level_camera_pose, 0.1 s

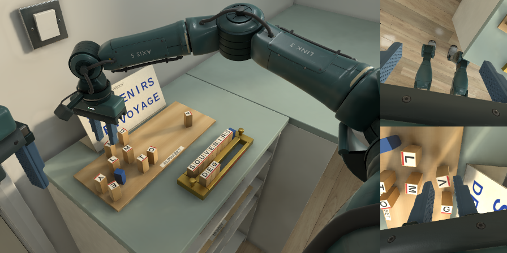R -193 480 502, 1 100 0, -94 1 33, 28. L -200 275 158, 0 100 0, 39 0 92, 110. Base. Camera 558, 2 66 75, 100 -3 0
R452620376501600500406501533028 L450569289500600500539500592110 B500500500

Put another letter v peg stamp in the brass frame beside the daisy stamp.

R452622375501600500406501534028
